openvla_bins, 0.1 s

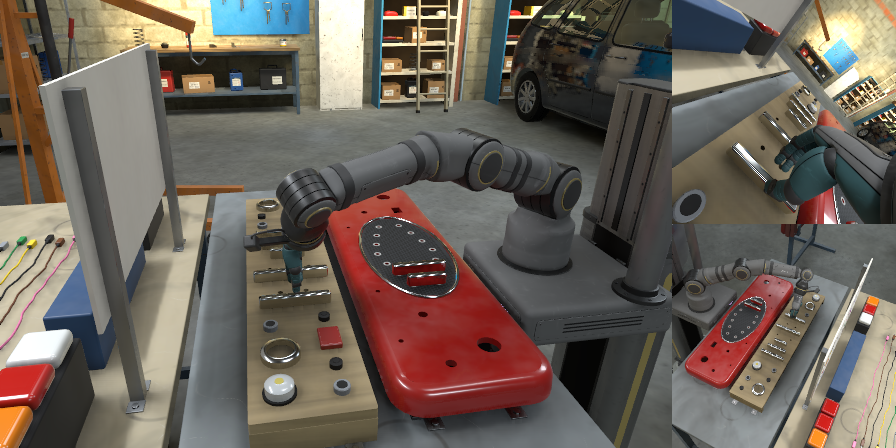R -68 96 824, 1 91 41, -17 -40 90, 21, tips 13 22 105, 18 55 105, 4 56 105. Base. Camera 1374, 0 -91 -41

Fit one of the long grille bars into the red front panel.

128 128 128 128 128 128 65 128 128 128 128 128 128 128 128 128 128 128 128
